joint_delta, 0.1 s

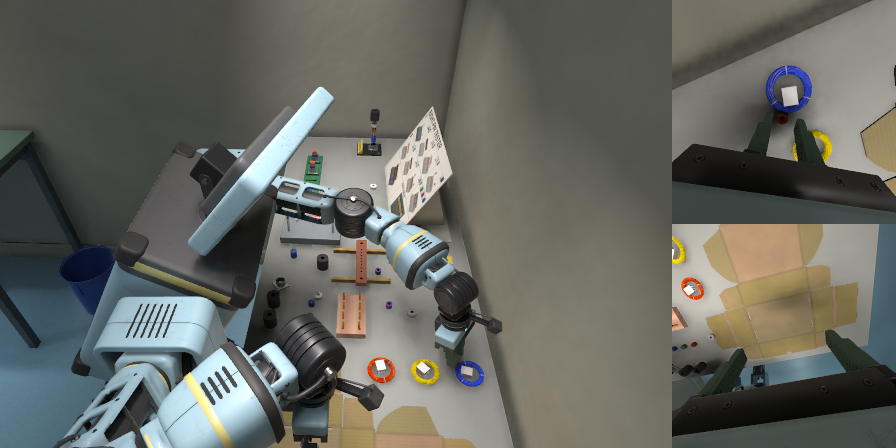R joints 34 117 23 125 126 -94 41, 341 -364 278, 0 0 -100, 0 -100 0, 110. L joints 120 -10 -101 40 95 -73 15, 644 -69 39, 14 -10 -99, -58 -81 0, 30. Torso joints 356. Base. Camera 388 -695 983, -3 76 -65, 100 4 0

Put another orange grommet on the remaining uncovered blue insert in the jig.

L500503499505499501502500 B500500500
